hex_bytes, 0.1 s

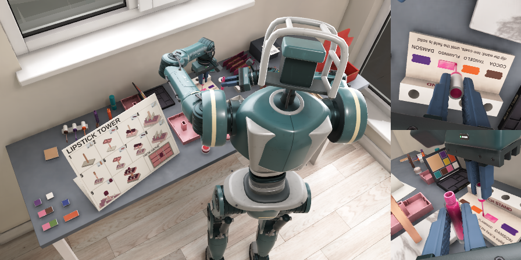R 162 1228 1210, -96 29 4, 4 0 100, 16. L 68 1269 1263, -2 100 -1, -83 -2 -55, 16. Base. Camera 1366, 2 80 60, 100 -2 0

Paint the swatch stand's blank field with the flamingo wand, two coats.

800800800800800800FF08007E4800800800800FFF800800800
